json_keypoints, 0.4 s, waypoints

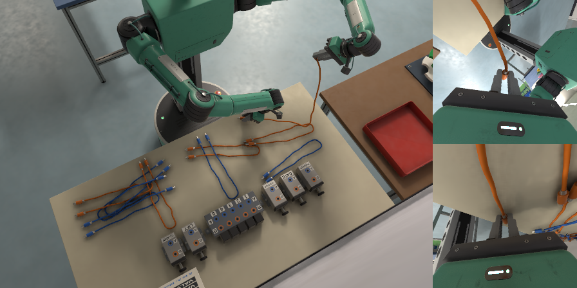R 431 85 23, -29 -44 -85, 84 -55 0, 13. L 467 372 337, -57 -35 -74, -51 -55 66, 13. Base. Camera 1057 -387 1389, -38 19 -91, 46 89 -1
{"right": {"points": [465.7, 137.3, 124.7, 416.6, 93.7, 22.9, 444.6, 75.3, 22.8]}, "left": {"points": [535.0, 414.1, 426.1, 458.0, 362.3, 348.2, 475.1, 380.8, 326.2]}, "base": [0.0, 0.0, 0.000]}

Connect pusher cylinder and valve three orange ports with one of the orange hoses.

{"right": {"points": [476.6, 95.6, 212.7, 443.7, 69.1, 99.9, 459.7, 56.7, 100.0]}, "left": {"points": [572.0, 385.8, 395.0, 513.9, 331.7, 304.5, 525.4, 342.9, 292.6]}, "base": [-0.1, 0.1, 0.000]}
